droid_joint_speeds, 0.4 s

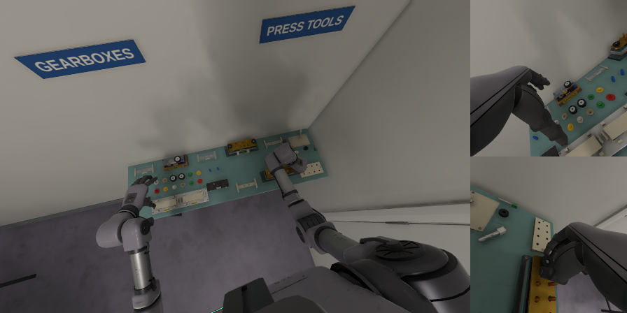R joints 3 6 78 -26 -98 117, 354 -417 83, 0 1 -100, -48 -88 -1, 25, tips 15 27 124, 22 67 125, 5 66 124, -12 43 55, -28 40 51. L joints -14 14 123 22 -59 -7, 435 276 231, 21 -9 -97, -94 24 -23, 96, tips 15 12 123, 26 -105 124, 5 -106 125, -16 -106 122, -40 -102 103. Torso joints 645. Base. Camera 212 -19 933, 34 -12 -93, -35 -94 0

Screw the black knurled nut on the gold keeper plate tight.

[-0.62, 0.15, 0.57, 0.05, 1.21, -1.59, 0.72, 0.000, -0.004, 0.000, 0.000, 0.000, 0.001, 0.000, 0.006, 0.002, 0.000, 0.000, 0.000, 0.000, 0.000, 0.000, 0.00, 0.00, 0.00, 0.00, 0.00, 0.00, 0.00, 0.000, 0.000, 0.000, 0.000, 0.000, 0.000, 0.000, 0.000, 0.000, 0.000, 0.000, 0.000, 0.000, 0.000, 0.000, 0.000, 0.000, 0.000, 0.000]
